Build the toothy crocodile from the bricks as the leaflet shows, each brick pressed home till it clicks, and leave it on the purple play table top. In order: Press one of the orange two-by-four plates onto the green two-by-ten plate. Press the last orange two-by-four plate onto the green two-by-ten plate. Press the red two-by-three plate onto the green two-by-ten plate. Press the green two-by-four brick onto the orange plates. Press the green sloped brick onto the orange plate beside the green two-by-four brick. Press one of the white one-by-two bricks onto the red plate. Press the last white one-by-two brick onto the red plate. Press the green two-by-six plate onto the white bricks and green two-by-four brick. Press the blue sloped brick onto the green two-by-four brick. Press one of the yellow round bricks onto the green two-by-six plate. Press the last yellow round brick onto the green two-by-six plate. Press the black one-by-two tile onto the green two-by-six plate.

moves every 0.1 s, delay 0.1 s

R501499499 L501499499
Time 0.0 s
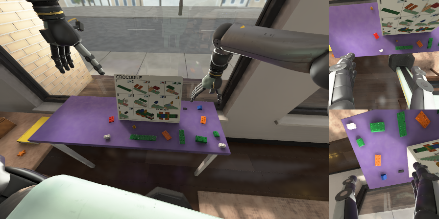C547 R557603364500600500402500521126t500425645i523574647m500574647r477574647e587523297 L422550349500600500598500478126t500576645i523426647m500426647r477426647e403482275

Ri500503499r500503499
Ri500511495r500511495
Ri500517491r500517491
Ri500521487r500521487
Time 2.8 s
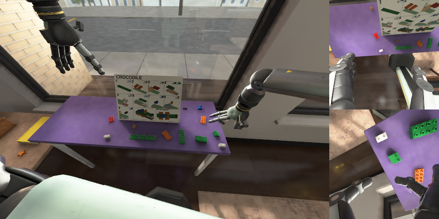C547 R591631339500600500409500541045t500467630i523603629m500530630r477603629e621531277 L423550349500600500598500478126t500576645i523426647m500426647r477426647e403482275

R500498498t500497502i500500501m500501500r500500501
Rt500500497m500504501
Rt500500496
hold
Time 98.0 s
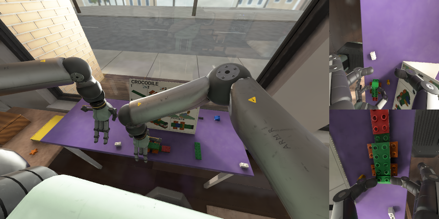C547 R473645317501599513485513402025t500477629i523582643m500520630r477582643e537539304 L431619332500600500515500599043t500531629i523400632m500470631r477401632e372536293

R501506499i500496502m500489496r500497502
Ri500497501r500497501
Ri500498501m500490497
R501502499
R501500499t500506498m500493498
Rt500502499m500497499
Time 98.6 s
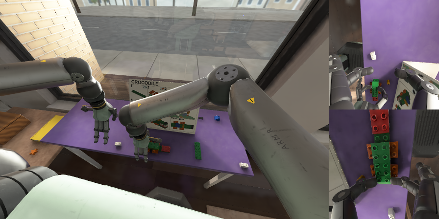C547 R473646317501599513485513402025t500476628i523578645m500520630r477578645e537539304 L431619332500600500515500599043t500531629i523400632m500470631r477401632e372536293

Rt500499500i500501500m500500499r500501500
Rm500501500
Rt500499500
Rt500498500m500502501
R501498500t500498500
R501492500t500498500m500502500
R501487499t500499500m500501500
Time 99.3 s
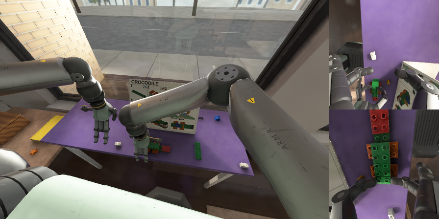C547 R473645317501599513486513402029t500474628i523579645m500522630r477579645e538539304 L431619332500600500515500599043t500531629i523400632m500470631r477401632e372536293

R501490498i500507496m500501500r500507496
Rt500500501i500515491m500501500r500514492
Rt500501501i500517489r500516490
Ri500515489r500515490
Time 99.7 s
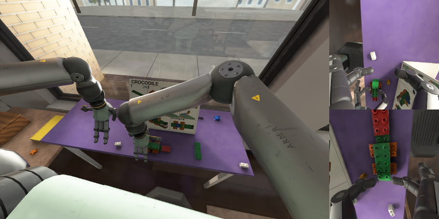C547 R473642317501599513485513402031t500474628i523588640m500523630r477588640e538537304 L431619332500600500515500599043t500531629i523400632m500470631r477401632e372536293

R501498499t500499500i500510492m500502500r500511492
R504494499t500497500i500507495m500504500r500507494
R509489498i500504497r500504497
R519490496
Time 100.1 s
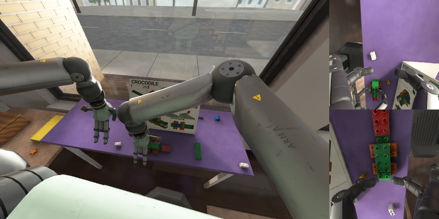C547 R474641317501599513485513402034t500473629i523601630m500525630r477601631e540536304 L431619332500600500515500599043t500531629i523400632m500470631r477401632e372536293

R531493493500498500500
R543496491500493500500
R552497489499488500500e548488501
R558499488498482500500
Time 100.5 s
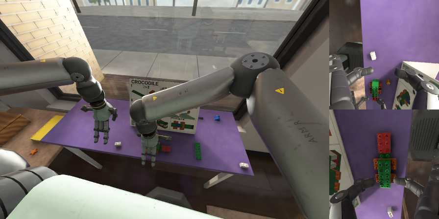C547 R486638314500599513490513401037t500472629i523602629m500527630r477602629e552533305 L431619332500600500515500599043t500531629i523400632m500470631r477401632e372536293

R560500487497477499500
R562501487497474499500
R561501487498473499500
R561502487498472499500e557492479
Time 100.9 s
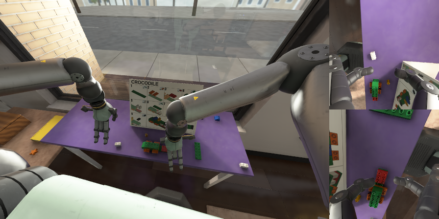C547 R515639309497600509528510404038t500472629i523602629m500527630r477602629e584528301 L431620332500600500515500599043t500531629i523400632m500470631r477401632e372536293

R561502487497472498500e555492475
R562501487497472498500e554494470
R560501487498472499500e553499466
R561501487498472498500e556510462
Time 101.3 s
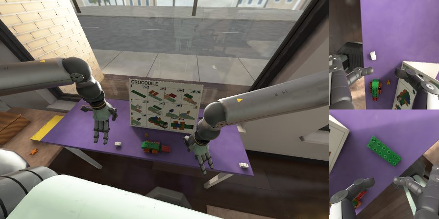C547 R542639303496600504565506424038t500472629i523602629m500527630r477602629e608526287 L430619332500600500515500599043t500531629i523400632m500470631r477401632e372536293

R560502487498473498500e555522458
R560502487499472498500e551527453
R561502488499473497500e542521452
R560502487499476497500
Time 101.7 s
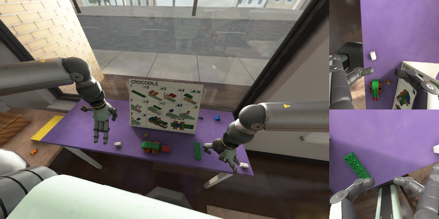C547 R568640298497600501590503457038t500472629i523602629m500527630r477602629e630535266 L430619332500600500515500599043t500531629i523400632m500470631r477401632e371536293

R558502488500480498500
R552501489500486498500
R545502490500492499500
R532504493500497499500
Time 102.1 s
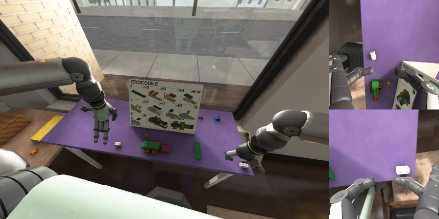C547 R592641294499600500598501481038t500472629i523602629m500527630r477602629e641540245 L430619332500600500515500599043t500531629i523400632m500470631r477401632e371536293

R521504496
R511502498
hold
R500500499
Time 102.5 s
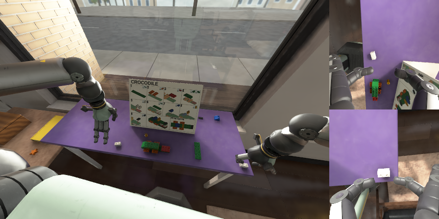C547 R600643292500600500598500483038t500472629i523602629m500527630r477602629e642542240 L430619332500600500515500599043t500531629i523400632m500470631r477401632e371536293

hold
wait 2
R499499499
hold
R499499500e499496503
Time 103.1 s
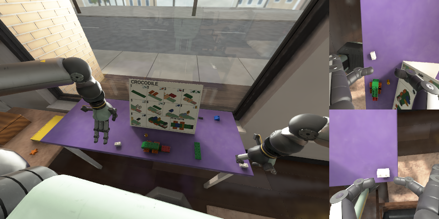C547 R600643292500600500598500483038t500472629i523602629m500527630r477602629e642542240 L430619332500600500515500599043t500531629i523400632m500470631r477401632e372536293

hold
hold
hold
R500509498500501500500
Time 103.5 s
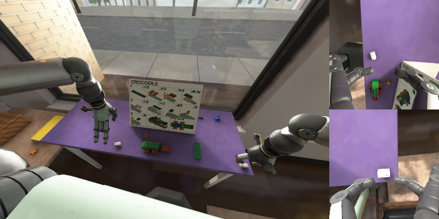C547 R600643292500600500598500483038t500472629i523602629m500527630r477602629e642541241 L430619332500600500515500599043t500531629i523400632m500470631r477401632e372536293

R500517497e501513503
R500518497500501501500e500515503
R500514499t500504500m500499500e501512501
R500508500t500507500m500495500e499507503
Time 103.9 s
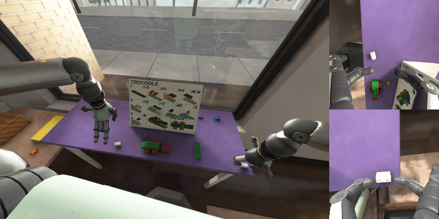C547 R600650292499600500598501481037t500472629i523602629m500527630r477602629e643546242 L430620332500600500515500599043t500531629i523400632m500470631r477401632e371536293

Rm500492500e500502501
Rt500504500m500495500
Rt500498500m500499500
Rt500499499i500499501m500497498
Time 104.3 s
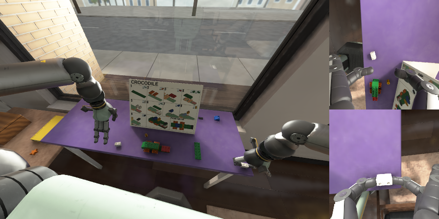C547 R600651292499600500598501481029t500476629i523602629m500523631r477602629e643547242 L430620332500600500515500599043t500531629i523400632m500470631r477401632e372536293

Rt500502498i500496504m500494497r500496503
Rt500504498i500494505m500493497r500494505
Ri500493506r500494505
R500497499t500506498i500494505m500493498r500494505
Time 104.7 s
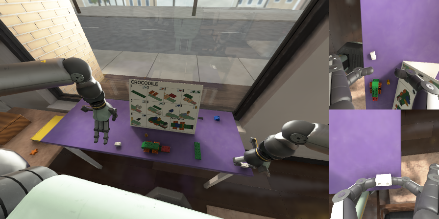C547 R600651292499600500598501481027t500476628i523597634m500521630r477597633e643547242 L430620332500600500515500599043t500531629i523400632m500470631r477401632e372536293

R500494499i500494505r500494505
R500491499i500494504r500493505
R500489499i500495503m500492497r500493504
R500488499i500496502r500496503
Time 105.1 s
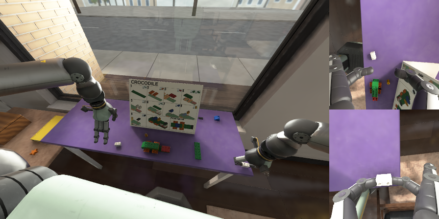C547 R600648292499600500598501481027t500477628i523590639m500521630r477590639e643546240 L430620332500600500515500599043t500531629i523400632m500470631r477401632e372536293

R500488499i500495503r500495503
R500492499i500494504r500495503
Ri500494504r500498501
Ri500496502r500498501
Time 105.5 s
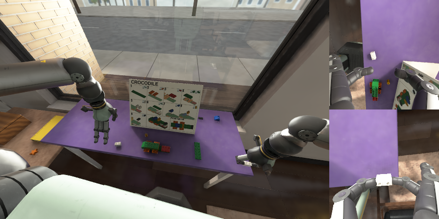C547 R600645292499600500598501481027t500477628i523585642m500521630r477585642e643545239 L430620332500600500515500599043t500531629i523400632m500470631r477401632e372536293

Ri500499500r500498501
R498499500
R492497501i500499500
R483495503500501500500i500497501r500498501
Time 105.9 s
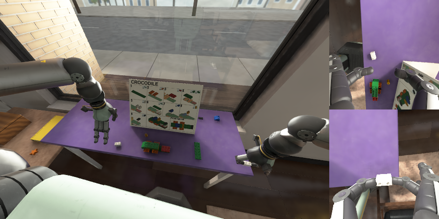C547 R598644292499600500598501481027t500477628i523582643m500521630r477583643e643545241 L430620332500600500515500599043t500531629i523400632m500470631r477401632e371536293

R471495506500503500500
R460497508500507500500i500496501
R451498510500516500500e478491551
R446498511500525500500
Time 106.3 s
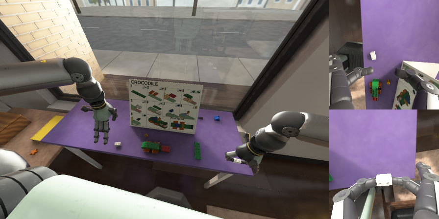C547 R582643296500600500595500469027t500477628i523578645m500521630r477582644e637542257 L430620332500600500515500599043t500531629i523400632m500470631r477401632e371536293

R444497511500531500500
R445498510500533500500
R446499511500534500500
R447499511500534500500e456500545
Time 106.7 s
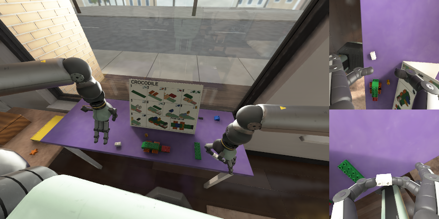C547 R558642301500600500570500429027t500477628i523577645m500521630r477582644e622541280 L430620332500600500515500599043t500531629i523400632m500470631r477401632e372536293

R446499511500535500500e455500541
R445498511501535500500e451501537
R445498511500535500500e447496533
R447498511500534500500e448495527
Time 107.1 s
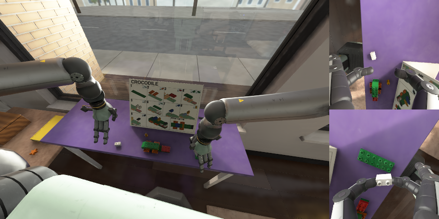C547 R534642306501600499525499403027t500477628i523577645m500521630r477582644e600540297 L430620332500600500515500599043t500531629i523400632m500470631r477401632e372536293

R448499511501531500500e451501522
R448501511501526500500e449501519
R455501509500517500500e453494513
R463503507500509501500e461496508
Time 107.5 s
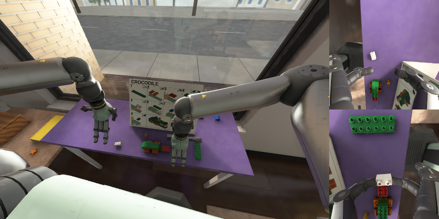C547 R512642311501600499487499401027t500477628i523577645m500521630r477582644e577539305 L430619332500600500515500599043t500531629i523400632m500470631r477401632e372536293

R477506504e477504505
R488507502e487507503
R496504500e495507502
R499501500e499504501
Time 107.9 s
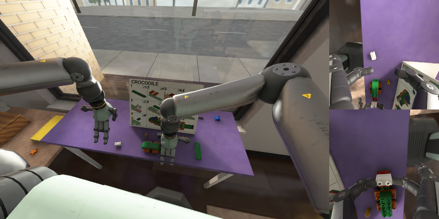C547 R505645312500600499485499401027t500477628i523577645m500521630r477582644e570541306 L431620332500600500515500599043t500531629i523400632m500470631r477401632e372536293

hold
hold
hold
hold
R502499499
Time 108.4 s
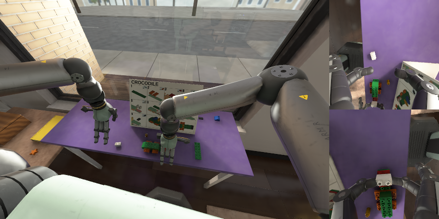C547 R505645312500600499485499401027t500477628i523577645m500521630r477582644e571541306 L431620332500600500515500599043t500531629i523400632m500470631r477401632e372536293

hold
hold
R501499499
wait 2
R500502499
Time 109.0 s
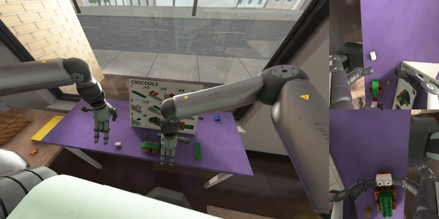C547 R505645312500600499485499401027t500477628i523577645m500521630r477582644e571541306 L431620332500600500515500599043t500531629i523400632m500470631r477401632e372536293

R500504499
R500504499
R500503499
R501502499
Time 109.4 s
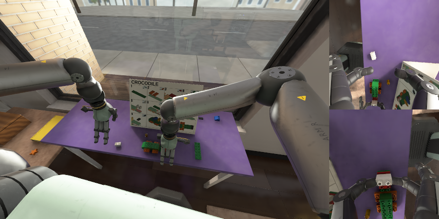C547 R505647312500600499485499401027t500477628i523577645m500521630r477582644e570542306 L431620332500600500515500599043t500531629i523400632m500470631r477401632e372536293

R501502499
hold
hold
hold
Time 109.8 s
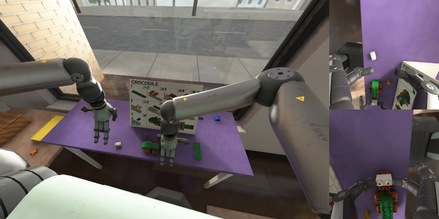C547 R505648312500600499485499401027t500477628i523577645m500521630r477582644e570543307 L431620332500600500515500599043t500531629i523400632m500470631r477401632e372536293

R501503499t500508497i500504499m500486493r500501499
R501505499t500513494m500478488
R501506499t500514494i500502500m500477487r500499500
R501506499i500499501m500477487r500497501
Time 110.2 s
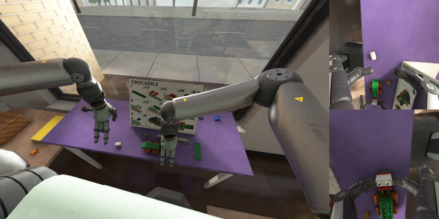C547 R505649312500600499485499401026t500477627i523581644m500521629r477582643e570544307 L431620332500600500515500599043t500531629i523400632m500470631r477401632e372536293

R501505498t500514494i500497501r500496502
Rt500513495m500478489
R501501499t500510497m500483493r500498501
R501498498t500506498m500488496
R501498498t500502499m500495498r500501500
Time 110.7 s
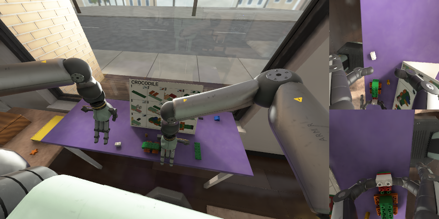C547 R505649312500600499485499401026t500477628i523578645m500521629r477578645e570543307 L431620332500600500515500599043t500531629i523400632m500470631r477401632e372536293

R501498499t500500499i500501500m500500499
Rt500499499m500500499
Rm500500499
Rt500499500m500500499
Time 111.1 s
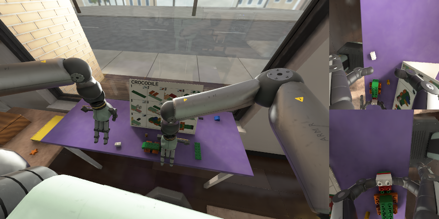C547 R505648312500600499485499401029t500475627i523579645m500523629r477580645e571543307 L431620332500600500515500599043t500531629i523400632m500470631r477401632e372536293

Rt500498500m500501500
hold
hold
R501494499
R501489499
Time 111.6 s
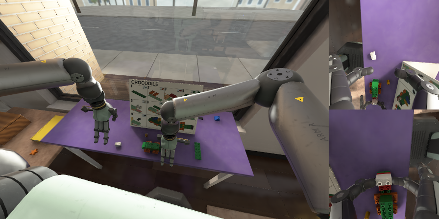C547 R505647312500600499485499401031t500474627i523579645m500523629r477580645e571543306 L431620332500600500515500599043t500531629i523400632m500470631r477401632e372536293

R500491499i500509495m500501500r500508495
Rt500500501i500514492m500501501r500511493
Rt500499501i500518489m500502501r500513492
Ri500513491r500513491
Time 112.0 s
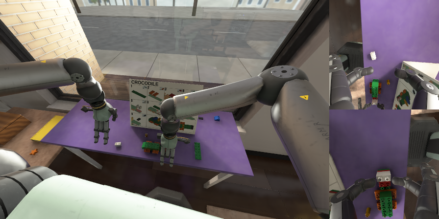C547 R505645312500600499485499401033t500474628i523591638m500524630r477589639e571541306 L431620332500600500515500599043t500531629i523400632m500470631r477401632e372536293

R502499499t500498501i500510492m500502501r500511492 Lt500498500i500497497m500502499r500497497
R504494498t500495501i500506495m500505501r500509493 Lt500497500i500498498m500503499
R507489498i500505496m500504500r500506495 Lt500495499i500500499m500506498r500499499
R517489498r500504497 Lt500499500i500497497m500501500r500496497
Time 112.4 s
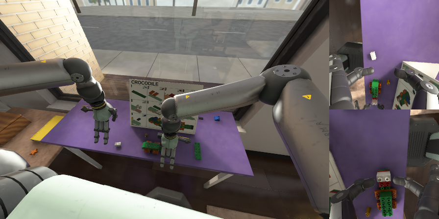C547 R507643312500600499485499401040t500470629i523602630m500528631r477600631e573540306 L431620332500600500515500599038t500529629i523402633m500473630r477401633e372536293

R529491496 L501500498i500498498r500497498
R541494495e535492489 L501506496i500495495r500496496
R549496495e541493485 L502512492500501500500
R550498495e544495482 L502515490500508500500r500497498
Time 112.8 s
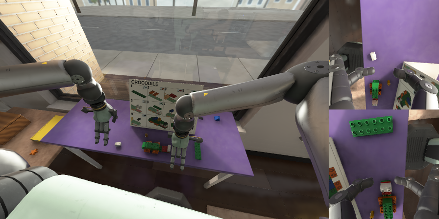C547 R523640311500600500485500401042t500469629i523603629m500529630r477603629e588536301 L431623331500600500515500599038t500529629i523403634m500473630r477400632e372537293

R549498496 L501516491500517500500r500498498
R544498500 L501513492500524500500r500497497
R540498504 L501511493500528500500e500502501
R537498508 L501509494500530500500e500500501
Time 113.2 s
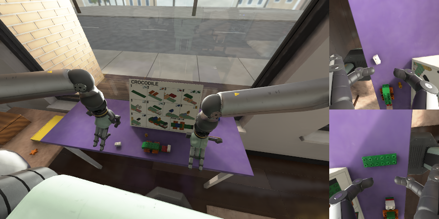C547 R542640311500600500485499401042t500469629i523603629m500529630r477603629e605535292 L431629328500600499547501588038t500529629i523402634m500473630r477398629e371539293

R536497513 L501509494500531500500e500501501
R533496518 L501509494500531500500e500502501
R532495523 L501509494500532500500e499504501
R530494528 L501509494500531500500e499503501
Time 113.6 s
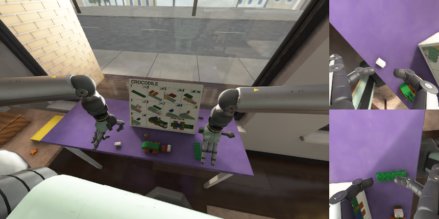C547 R557638319500600499485499401043t500469629i523603629m500529630r477603629e614534286 L431633326500600500582501557038t500529629i523402634m500473630r477397629e371540293

R528493533 L501510494500531500500e499501501
R525493538 L501511493500530500500
R524492543 L501513492500526500500
R524491547 L501515492500516500500
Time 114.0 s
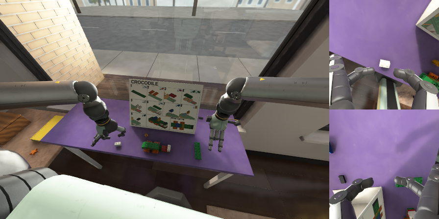C547 R568635335500600499485499401043t500469629i523603629m500529630r477603629e613533286 L431638323499600500599501517038t500529629i523402634m500473630r477397629e371541293

R524491549e481497514 L501515493
R521492544 L501509496
R519492539502500500500
R514494528 L500499498
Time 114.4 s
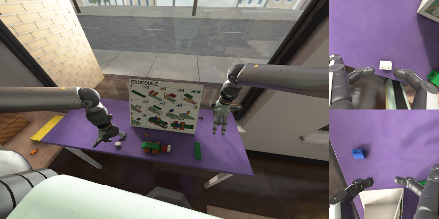C547 R577632355500600499485499401043t500469629i523603629m500529630r477603629e605532291 L432643321499600500599501512038t500529629i523402634m500473630r477397629e371543294

R511495521
R506497511
hold
hold
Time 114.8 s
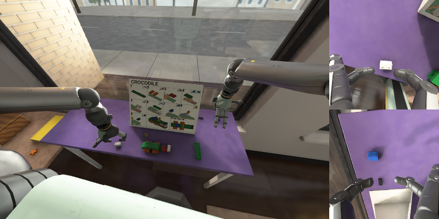C547 R580631361500600500485500401043t500469629i523603629m500529630r477603629e602533294 L431643321499600500599501512038t500529629i523402634m500473630r477397629e371543293

R501499499
L501500499
L502503497e500505502
L503506495500500499500e500508501
L503510495e502508503
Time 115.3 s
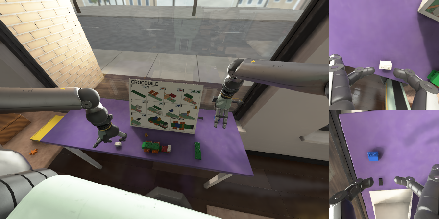C547 R580631361500600500485500401043t500469629i523603629m500529630r477603629e602533294 L432644320500600500599500512038t500529629i523402634m500473630r477397629e371545293

L502512497e502507504
L502513498e504507506
L501511499t500498500m500501500e501507503
L500506499t500495500m500505500
